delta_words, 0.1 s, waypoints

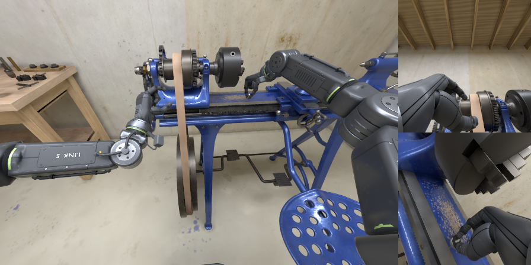R 227 312 599, 4 99 11, -48 -8 88, 1, tips 10 28 104, 19 45 106, 5 37 54, -8 34 49, -18 34 44. L -103 219 402, 54 17 82, 34 85 -40, 21, tips 13 -16 104, 13 -62 105, 5 -37 62, -8 -34 56, -18 -33 50. Camera 348, 0 68 74, 100 0 0

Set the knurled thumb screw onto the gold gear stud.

R right 14 up 32 near 54 tipnear 3 cw 3 tipleft 9t504513495i498487494m500500500r500500500l500500500 L right 1 near 1 tipleft 1 close 1t500501500i500500500m500501500r500500500l500501500
